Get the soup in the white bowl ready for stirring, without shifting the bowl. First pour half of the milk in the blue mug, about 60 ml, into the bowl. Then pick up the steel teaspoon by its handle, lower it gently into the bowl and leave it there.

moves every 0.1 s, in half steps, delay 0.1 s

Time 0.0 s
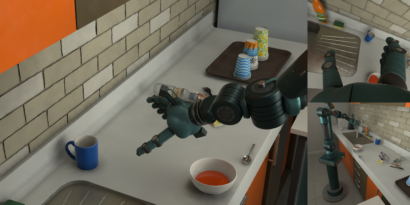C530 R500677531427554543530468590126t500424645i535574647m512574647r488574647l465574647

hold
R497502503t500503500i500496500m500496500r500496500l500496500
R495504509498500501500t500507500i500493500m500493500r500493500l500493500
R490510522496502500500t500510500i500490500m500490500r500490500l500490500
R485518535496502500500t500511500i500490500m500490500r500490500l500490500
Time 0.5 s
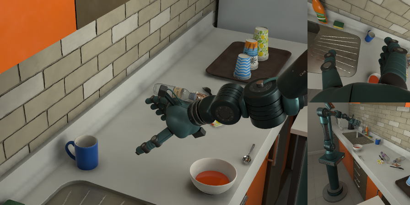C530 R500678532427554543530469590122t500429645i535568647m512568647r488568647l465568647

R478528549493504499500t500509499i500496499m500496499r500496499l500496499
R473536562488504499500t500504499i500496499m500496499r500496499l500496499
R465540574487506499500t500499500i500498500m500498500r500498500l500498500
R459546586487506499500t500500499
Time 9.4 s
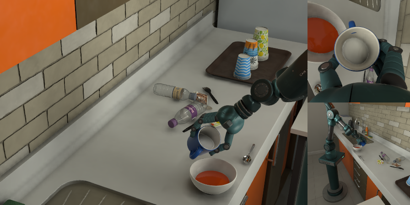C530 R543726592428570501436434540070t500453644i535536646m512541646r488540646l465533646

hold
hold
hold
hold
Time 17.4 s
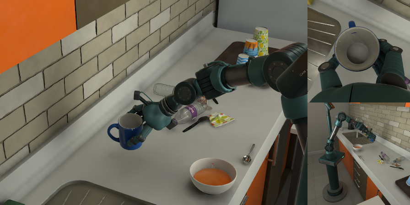C530 R483725600431570519512485598070t500453644i535536646m512541647r488540647l465532646

R389504516488536507500
R389506516488534507500
R399522514490530507500
R416542513491524504500
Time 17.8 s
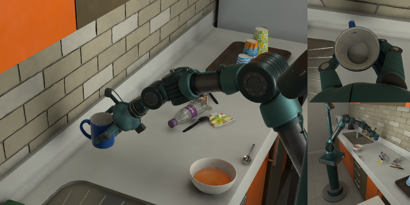C530 R460726603434570528535496593070t500453644i535536646m512541647r488540647l465532646

R443562510495516502500
R466574506
R484570503501502502500
R492562501
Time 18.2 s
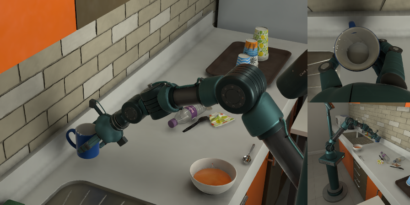C530 R449740605436570531544500590070t500453644i535536646m512541647r488540647l465532646

R496544502
R498532501
R500518500
R500512500
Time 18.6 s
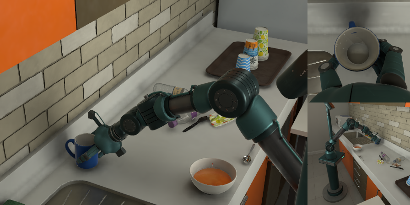C530 R448748605436570532544500590070t500453644i535536646m512541647r488540647l465532646

R500506500
hold
hold
R500502500t500523499i500497501m500489500r500489499l500500501
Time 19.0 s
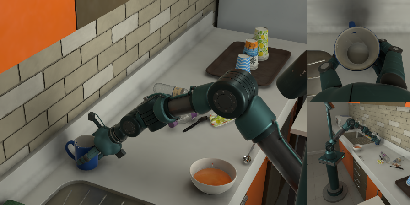C530 R448750605436570532544500590070t500453644i535536646m512541647r488540647l465532646

Rt500507503i500513503m500500502r500500502l500518503
Rt500490505i500538499m500516503r500512503l500543499
Rt500477502i500554490m500524501r500528501l500558489
Rt500472498i500547486m500527498r500530498l500553481
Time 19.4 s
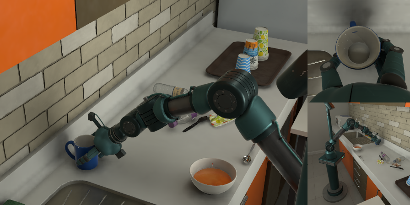C530 R448750605436570532544500590079t500450647i535557649m512549649r488546649l465558649

Rt500477496i500528487m500519497l500533483
Rt500487497i500518487m500511498l500516489
Rt500493498l500507495
hold
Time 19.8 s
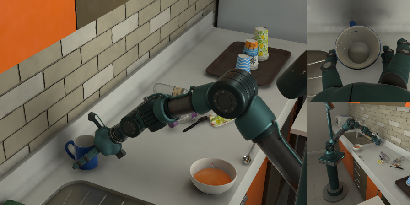C530 R448750605436570532544500590126t500427645i535599632m512573647r488573647l465601630

R502496499t500501499m500496500r500497500
R504490498t500505499m500492500r500493500
R509476496t500509499m500489499r500490500
R515462494t500510499m500490499r500489499
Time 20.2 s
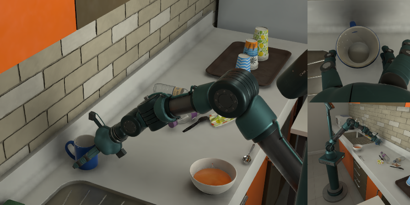C530 R449749605436570532544500590120t500429645i535602629m512568647r488568647l465603629

R522444490t500509500m500490500r500489500
R529432485t500508500m500490500r500489500
R538418481t500507500m500489500r500489500
R544414481499502498500t500507500m500488500r500488500
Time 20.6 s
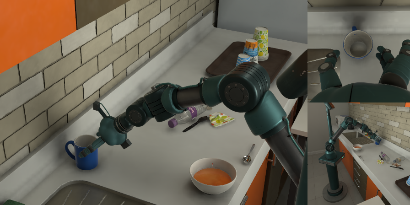C530 R454737602435569532544500590098t500439645i535602629m512555647r488555647l465603629

R558420492497506497500t500507499m500488497r500488497
R573434507494512496500t500508499m500488492r500488492
R588458527489518494500t500508499m500489488r500488488
R592488545483524492500t500509500m500490487r500489487
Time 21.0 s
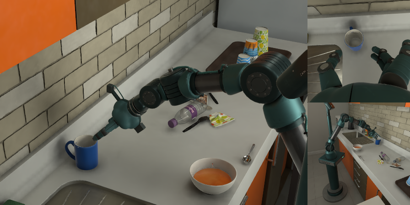C530 R467721602439571533549502587076t500446645i535602629m512540642r488540642l465603629

R596508559480528489500t500510496m500490491r500490491
R594518559480530489500t500511492m500490495r500490495
R596520559483530490500t500511489m500489498r500490498
R596520554483530490500t500509488m500494499r500494499
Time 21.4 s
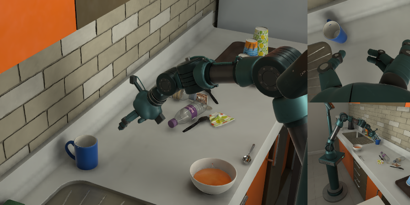C530 R486723613450580534566509575053t500457641i535602629m512528631r488527631l465603629

R601520552481532491500t500509489m500495500r500495500
R601518547481534491500t500509493m500495500r500495500
R604518542481534491500t500509496r500496500
R603516536481534491500t500508500
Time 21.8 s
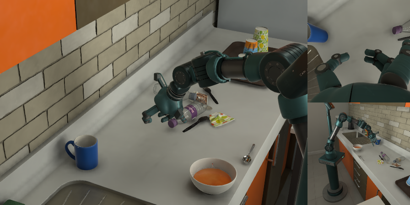C530 R507727624463587533582513556035t500468628i535602629m512521631r488521631l465603629

R604516533481534491500t500508501
R602514528481534491500
R604514522481534491500t500505500
R604512518483534492500t500501499m500499500r500499500
